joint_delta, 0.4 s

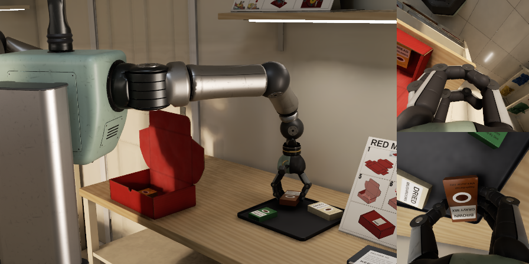R joints 92 53 -122 65 -62 13 20, 567 -510 39, 0 0 -100, 9 100 0, 50, tips 0 -35 145, 23 33 147, 0 33 147, -23 33 147. L joints 114 43 -125 118 -67 7 70, 466 234 151, 0 1 -100, 1 100 1, 27, tips 0 -1 135, 23 20 91, 0 -46 146, -23 24 93. Torso joints 845. Base. Camera -1130 -804 685, 91 33 -24, 34 -94 -3

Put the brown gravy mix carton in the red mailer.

R556577539715436416652486t500508499i500496500m500495499r500496499 L498500499500501498500499t500500500i500500500m500500501r500500500 T502 B500500500
